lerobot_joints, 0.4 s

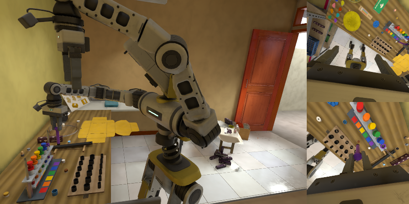R joints 84 64 -72 91 88 -103 -17, 456 -374 291, -1 0 -100, 69 -72 0, 23. L joints 150 -1 -137 44 -21 111 -149, 440 78 611, 0 0 -100, 0 -100 0, 110. Torso joints 461. Base. Camera 517 573 693, -55 -79 -27, -83 56 7
{"right_j1.pos": 83.8, "right_j2.pos": 64.0, "right_j3.pos": -71.8, "right_j4.pos": 91.4, "right_j5.pos": 87.6, "right_j6.pos": -103.2, "right_j7.pos": -17.1, "right_grip.pos": 21, "left_j1.pos": 150.0, "left_j2.pos": -0.5, "left_j3.pos": -137.1, "left_j4.pos": 43.9, "left_j5.pos": -21.1, "left_j6.pos": 111.4, "left_j7.pos": -149.0, "left_grip.pos": 100, "t1.pos": 461.2, "forward.pos": 0.0, "left.pos": 0.0, "turn_left.pos": 0.0}

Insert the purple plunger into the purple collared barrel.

{"right_j1.pos": 87.1, "right_j2.pos": 61.4, "right_j3.pos": -74.5, "right_j4.pos": 67.6, "right_j5.pos": 83.1, "right_j6.pos": -101.7, "right_j7.pos": -38.4, "right_grip.pos": 12, "left_j1.pos": 149.9, "left_j2.pos": -0.5, "left_j3.pos": -137.1, "left_j4.pos": 43.8, "left_j5.pos": -21.1, "left_j6.pos": 111.4, "left_j7.pos": -149.0, "left_grip.pos": 100, "t1.pos": 461.3, "forward.pos": -0.1, "left.pos": 0.0, "turn_left.pos": 0.0}
